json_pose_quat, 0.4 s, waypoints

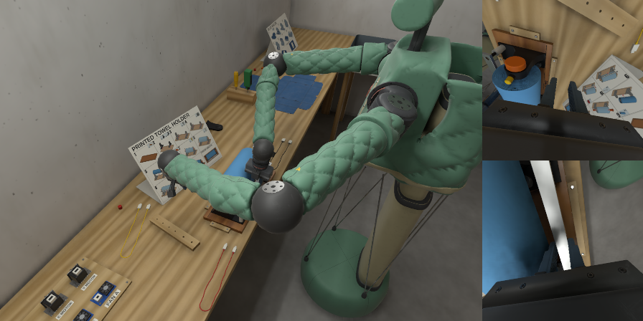R 502 311 101, 11 0 -99, -99 1 -11, 21. L 710 516 185, 0 -34 -94, 100 0 0, 23. Base. Camera 151 1201 1098, 32 -67 -67, -91 -43 -1
{"right": {"position": [0.502, 0.311, 0.101], "rotation": [0.041, -0.704, 0.708, -0.038], "gripper": 0.021}, "left": {"position": [0.710, 0.516, 0.185], "rotation": [0.122, 0.697, 0.695, -0.124], "gripper": 0.023}, "base": [0.000, 0.000, 0.000]}

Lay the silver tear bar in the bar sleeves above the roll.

{"right": {"position": [0.502, 0.312, 0.086], "rotation": [0.056, -0.703, 0.707, -0.053], "gripper": 0.015}, "left": {"position": [0.710, 0.516, 0.186], "rotation": [0.123, 0.697, 0.695, -0.124]}}
